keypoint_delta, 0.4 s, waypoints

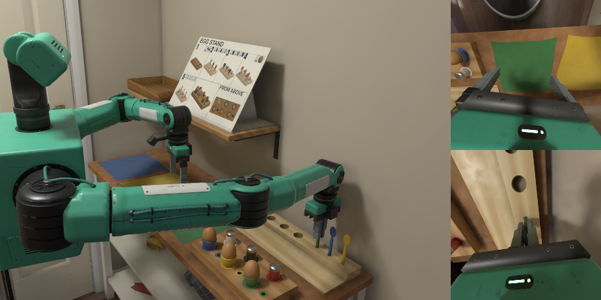R 311 666 1043, -1 100 0, 80 1 59, 9. L -143 563 1218, 0 100 0, -39 0 92, 110. Base. Camera 741, 1 35 93, 100 -3 0

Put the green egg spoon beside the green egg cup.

R496467497505499503498499498 L500500500500500500500500500
